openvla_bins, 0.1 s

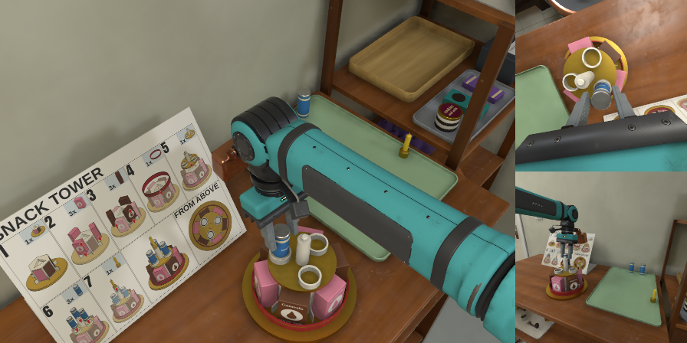R 42 111 895, 13 75 64, -77 49 -42, 40. Camera 918, -1 -66 -75

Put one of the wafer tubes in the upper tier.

128 125 125 128 128 128 94
